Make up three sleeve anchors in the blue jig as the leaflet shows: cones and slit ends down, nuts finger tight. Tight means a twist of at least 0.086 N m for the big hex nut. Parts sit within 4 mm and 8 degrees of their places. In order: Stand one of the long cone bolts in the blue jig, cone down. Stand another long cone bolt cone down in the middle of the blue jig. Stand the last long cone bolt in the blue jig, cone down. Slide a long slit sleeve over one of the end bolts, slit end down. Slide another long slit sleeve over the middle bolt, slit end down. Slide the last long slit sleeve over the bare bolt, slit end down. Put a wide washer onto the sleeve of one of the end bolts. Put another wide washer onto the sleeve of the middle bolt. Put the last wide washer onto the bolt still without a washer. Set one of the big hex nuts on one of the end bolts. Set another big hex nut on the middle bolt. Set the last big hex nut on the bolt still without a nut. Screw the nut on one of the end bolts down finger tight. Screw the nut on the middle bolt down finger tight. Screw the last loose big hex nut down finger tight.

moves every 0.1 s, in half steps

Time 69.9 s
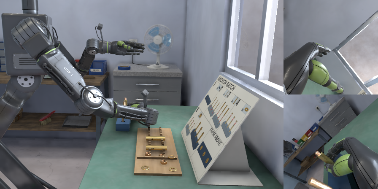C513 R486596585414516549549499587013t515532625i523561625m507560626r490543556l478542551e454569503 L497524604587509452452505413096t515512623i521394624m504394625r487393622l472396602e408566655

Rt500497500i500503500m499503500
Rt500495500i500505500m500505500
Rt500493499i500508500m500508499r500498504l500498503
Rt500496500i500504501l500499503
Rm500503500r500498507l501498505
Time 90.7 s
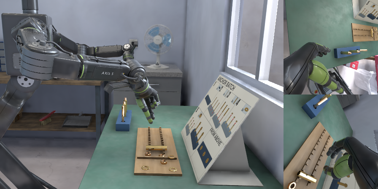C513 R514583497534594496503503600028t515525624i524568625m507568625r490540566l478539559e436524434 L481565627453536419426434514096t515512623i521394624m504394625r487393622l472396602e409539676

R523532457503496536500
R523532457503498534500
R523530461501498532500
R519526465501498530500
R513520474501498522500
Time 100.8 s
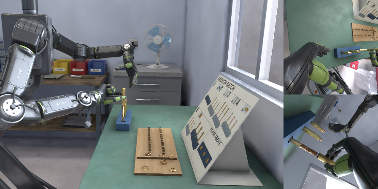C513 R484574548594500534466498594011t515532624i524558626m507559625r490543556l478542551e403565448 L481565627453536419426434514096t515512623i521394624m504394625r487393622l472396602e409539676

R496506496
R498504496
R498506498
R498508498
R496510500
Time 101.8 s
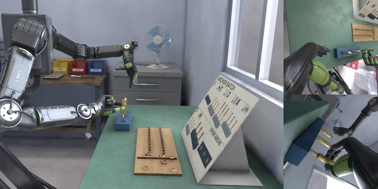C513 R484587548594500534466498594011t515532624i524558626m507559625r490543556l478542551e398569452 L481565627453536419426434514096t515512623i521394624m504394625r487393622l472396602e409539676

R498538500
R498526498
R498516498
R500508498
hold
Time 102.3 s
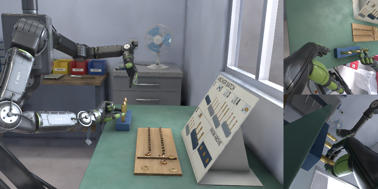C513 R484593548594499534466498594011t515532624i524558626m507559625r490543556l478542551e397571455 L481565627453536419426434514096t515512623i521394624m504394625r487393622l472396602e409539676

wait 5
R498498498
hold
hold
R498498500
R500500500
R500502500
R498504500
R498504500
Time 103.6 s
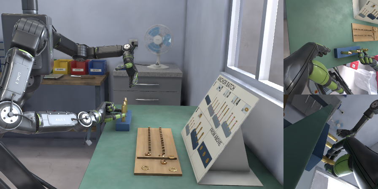C513 R484593548594500534466498594011t515532624i524558626m507559625r490543556l478542551e397571456 L481565627453536419426434514096t515512623i521394624m504394625r487393622l472396602e409539676

R498504500
hold
hold
R498498498
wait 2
R498502498
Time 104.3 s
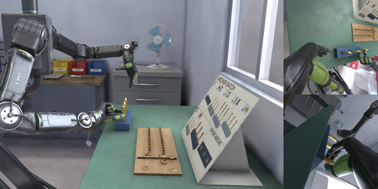C513 R484594548594500534466498594011t515532624i524558626m507559625r490543556l478542551e396572456 L481565627453536419426434514096t515512623i521394624m504394625r487393622l472396602e409539676

R498508498
R498510500
R498508500
hold
R500500498
hold
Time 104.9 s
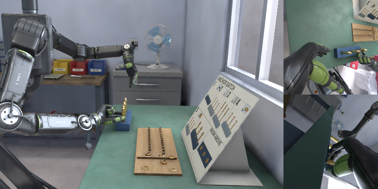C513 R484597548594500534466498594011t515532624i524558626m507559625r490543556l478542551e396572457 L481565627453536419426434514096t515512623i521394624m504394625r487393622l472396602e409539676

hold
Rt503516495i498491497m499492496
Rt501506499i499497499m500497499
Rt500499500i500501500m500501500
Rt500497500i500503500m500503500
Rt500496500i500505500m500505500
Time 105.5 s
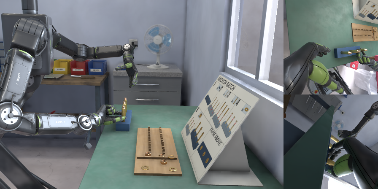C513 R484597548594500534466498594016t515530624i524560626m507561625r490543556l478542551e396572457 L481565627453536419426434514096t515512623i521394624m504394625r487393622l472396602e409539676

Rt500493500i500510500m500508500r500499502l500499504
Rt500496500i500507500r500498506l500499503
Rt500499500r500499504l501498505
Rm500501500l500500503
Rr500500502l500500503
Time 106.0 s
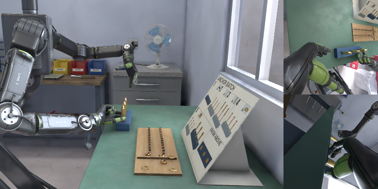C513 R484597548594500534466498594028t515525624i524569626m507569625r490541561l478540556e396572457 L481565627453536419426434514096t515512623i521394624m504394625r487393622l472396602e409539676

Rl500500502
Rr500500502
R494498498r500500502l500500501
R482492493r500500502l501500501
R468486489
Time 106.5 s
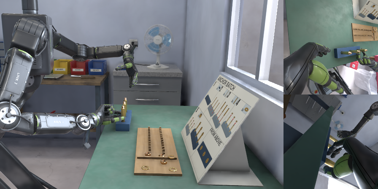C513 R482596547594500534466498594028t515525625i524569626m507569625r490541564l479540558e395572457 L481565627453536419426434514096t515512623i521394624m504394625r487393622l472396602e409539676

R464486487r500499501
R468488489r500499501l500499501
R482492493r500499501
hold
hold
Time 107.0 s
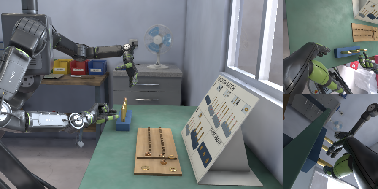C513 R477594546594500534466498594028t515525625i524569626m507569625r490540566l479539559e389569454 L481565627453536419426434514096t515512623i521394624m504394625r487393622l472396602e409539676

hold
R498498498
Rt500499500i499502500m500499500
Rt500491502i498511502m499491494
Rt500478502i497524502m498478477
Rt500469499i496529499m499478462
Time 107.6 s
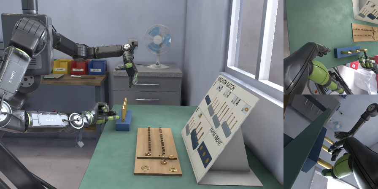C513 R477594546594500534466498594044t515510627i522588628m506551609r490540566l479539559e389569454 L481565627453536419426434514096t515512623i521394624m504394625r487393622l472396602e409539676

Rt501473497i495523496m499488461
Rm501497475
Rt500493498i496505498m501498492
Rm501500496
hold
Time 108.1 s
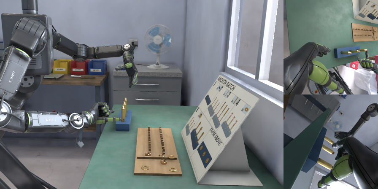C513 R477594546594500534466498594071t515488623i516605624m506543576r490540566l479539559e389569454 L481565627453536419426434514096t515512623i521394624m504394625r487393622l472396602e409539676

R500488496502504504500t500511501i499488501
R506470490504508510500i499489501
R510450484508512516500t500512500i500488498
R513434478511518520500t500510495i500488488
R517426471513522524500t500512489i501486483
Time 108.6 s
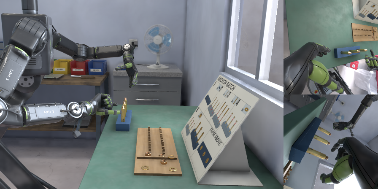C513 R479583541597511524477488597042t515506622i515583617m506544574r490540566l479539559e388566452 L481565627453536419426434514096t515512623i521394624m504394625r487393622l472396602e409539676

R519426467515522524500t500512484i501489487
R521434463515522524500t501510487i501497494
R525444459515524524500i500497499
R529456453515524524500i500497499e498498498
R532466447513522526500t500502499i500498499e504496496
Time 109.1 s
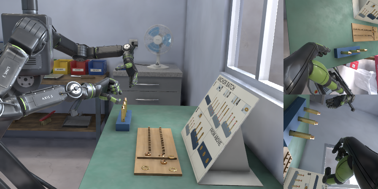C513 R486569529595531507503472596026t516518606i516574608m506544574r490540566l479539559e387564449 L481565627453536419426434514096t515512623i521394624m504394625r487393622l472396602e409539676

R536474441513522526500t500506499i501495498m500500498r500500499l500501499e510492492
R538482435515524524500t500501500i500498500m500499500r500501500l501500500e514490488
R540490431515524524500t500504499i501495499m500499498r500501498l501500499e516488484
R542492429513522524500t500499500i500502501m500500501r500500501l500500501e519484481
R542492429513522524500e523482481
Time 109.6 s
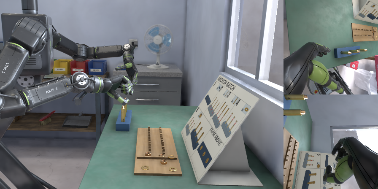C513 R497566511585553494529464588020t516522606i517572607m506543573r490540565l479539559e391560444 L481565627453536419426434514096t515512623i521394624m504394625r487393622l472396602e409539676

R542496429513524524500t500498501e527480481
R542496429515524526500e529478479
R542494429515522526500
R544494429513522524500
R544494427513524524500
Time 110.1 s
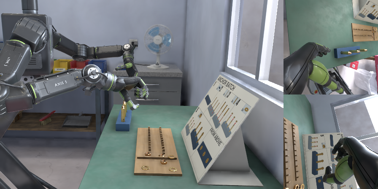C513 R509566491567573486556463574023t516521606i517573608m506544574r490540566l478539560e400552438 L481565627453536419426434514096t515512623i521394624m504394625r487393622l472396602e409539676

R542496427513524526500
R540498431513522526500
R540504435513522524500
R538514437515522524500
R534524439515524524500
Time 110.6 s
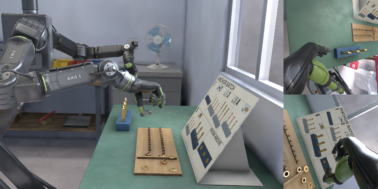C513 R519569473545588486577470556023t516521606i517573608m506544574r490540566l478539560e410543433 L481565627453536419426434514096t515512623i521394624m504394625r487393622l472396602e409539676

R532532443513524526500
R530540447513522526500
R529550451513522524500
R525558455513522524500
R525562457513522524500
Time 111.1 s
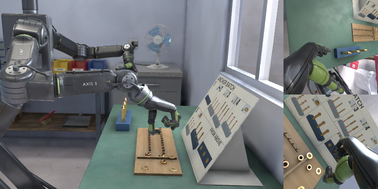C513 R527584459519598491593485535023t516521606i517573608m506544574r490540566l478539560e421540434 L481565627453536419426434514096t515512623i521394624m504394625r487393622l472396602e409539676

R523562459513522524500
R521562461513522522500
R519552467511518518500
R513538478508512514500
R506520488504508508500
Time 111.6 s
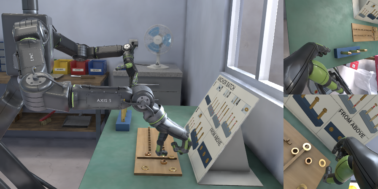C513 R532598451501600500598499519023t516521606i517573608m506544574r490540566l478539560e431546441 L481565627453536419426434514096t515512623i521394624m504394625r487393622l472396602e409539676

R500506496
hold
R498496500500500500500
hold
hold
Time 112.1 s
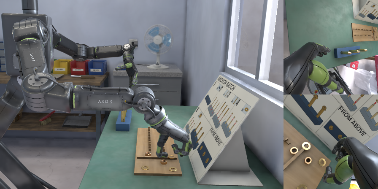C513 R532598451500600500598500518023t516521606i517573608m506544574r490540566l478539560e432547441 L481565627453536419426434514096t515512623i521394624m504394625r487393622l472396602e409539676

R498514502
R498530504498502500500
R498536504
R498530502
R498524500500500498500
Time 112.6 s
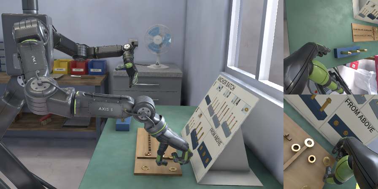C513 R532606451500600500599500517023t516521606i517573608m506544574r490540566l478539560e433550444 L481565627453536419426434514096t515512623i521394624m504394625r487393622l472396602e409539676

R496518500
R496514500
R498512500
hold
R498500502
hold
Ri499501501
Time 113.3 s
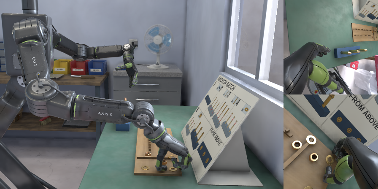C513 R532610451500600500599500517023t516521606i517573607m506544574r490540566l478539560e433552445 L481565627453536419426434514096t515512623i521394624m504394625r487393622l472396602e409539676

hold
hold
R498502500
R498504500
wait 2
R496502500t501505500i501496501
R496500500
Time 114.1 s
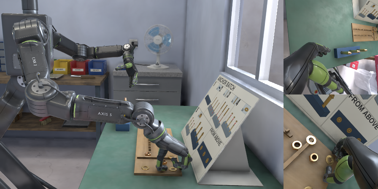C513 R532610451501600500599499517019t517523607i517571607m506544574r490540566l478539560e433552445 L481565627453536419426434514096t515512623i521394624m504394625r487393622l472396602e409539676

Ri501495501
Rt500502500i500495501
Ri500495500
R496500500t500502500i500495500
Rt500503500i500495500
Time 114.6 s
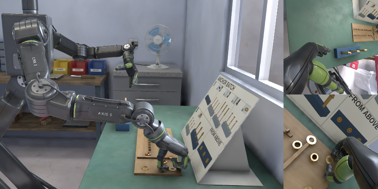C513 R532610451500600500599500517012t517527607i518564607m506544574r490540566l478539560e433552445 L481565627453536419426434514096t515512623i521394624m504394625r487393622l472396602e409539676

Rt500504500i500496501
Rt500500499i500499500
R498500500t500503498i500497498m500500498r500500498l501500498
R498496500i501497498m500500497r500500497
R498488500t501504499i501496499m500500497r500500497l501500497
